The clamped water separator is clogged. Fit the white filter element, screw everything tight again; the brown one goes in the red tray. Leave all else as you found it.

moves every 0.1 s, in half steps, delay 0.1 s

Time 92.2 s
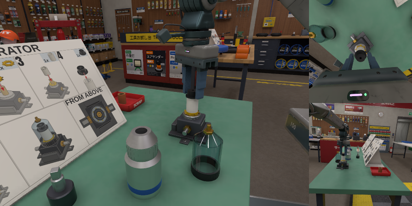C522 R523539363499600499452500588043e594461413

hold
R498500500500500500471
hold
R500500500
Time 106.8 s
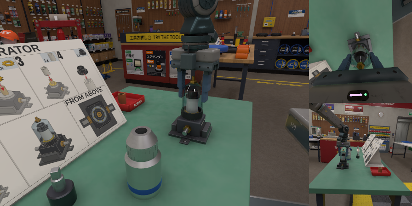C522 R523543363499600499573500431057e599447388

R498500500500620500500e502492473
R498500500500618500500
R498498500500618500500
R498498500500618500500
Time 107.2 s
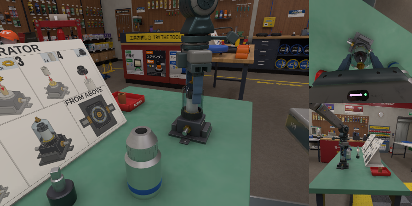C522 R523543363499600499499499400057e600445382

R498498500500620500500
R498498500500620500500
R498498500500618500500
R498498500500618500500
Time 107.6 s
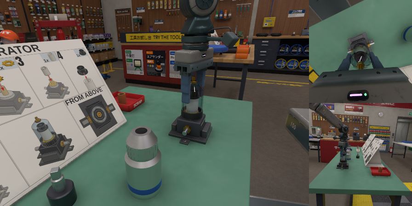C522 R523543363499600499425499434057e601444377

R498498500500618500500e502498486
R498498500500618500500
R500496500500618500500
R500496500500620500500
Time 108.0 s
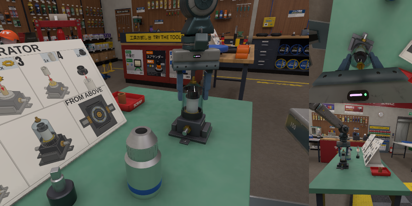C522 R523543363499600499400499509057e601443373

R500496500500620500500
R500496500500618500500
R500496500500618500500
R500496500500610500500
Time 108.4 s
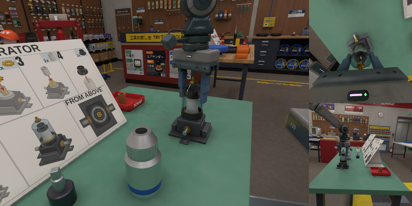C522 R523543363499600499440500580057e601443369

R500496500500572500500
R500496500500530500500
hold
hold
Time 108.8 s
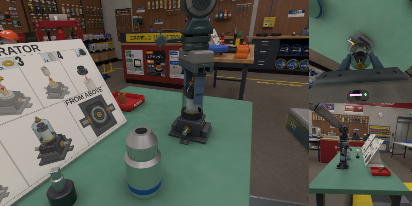C522 R523543363499600499478500598057e601443366

R500498500
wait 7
R500500500500500500513
hold
hold
